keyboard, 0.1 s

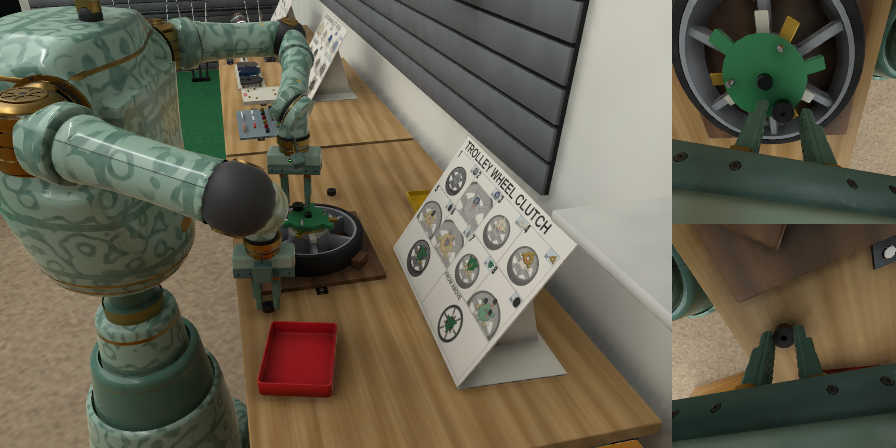R -139 667 829, 0 100 0, 100 0 4, 22. L -92 572 1063, 0 100 0, -100 0 7, 35. Base. Camera 679, -1 51 86, 100 1 0

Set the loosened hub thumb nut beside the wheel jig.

R> x22 L> f1
